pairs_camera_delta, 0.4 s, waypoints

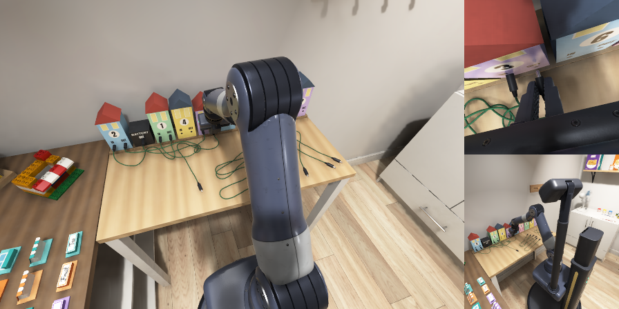R -77 -96 831, -12 31 94, 96 -20 19, 11. Base. Head -16 48. Camera 600, 0 -67 -74

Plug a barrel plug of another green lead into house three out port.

position x=-5 y=-12 z=+11 grip=-11 | base forward=+0 left=+0 turn_left=+0.0
